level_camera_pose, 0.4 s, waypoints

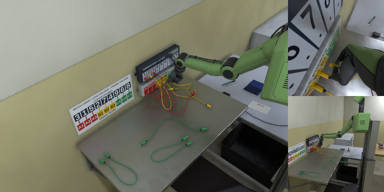R 85 959 1244, -63 77 -10, 56 54 62, 2, tips 18 35 106, 18 57 108, 7 46 62, -10 44 56. Base. Camera 1030, -5 65 76, 100 8 0
R521740561437577490556554562002t500500500i500500500m500500500r500500500 B500500500

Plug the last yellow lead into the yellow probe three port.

R520740562436576490556555562001t501511495i502488493r500500498
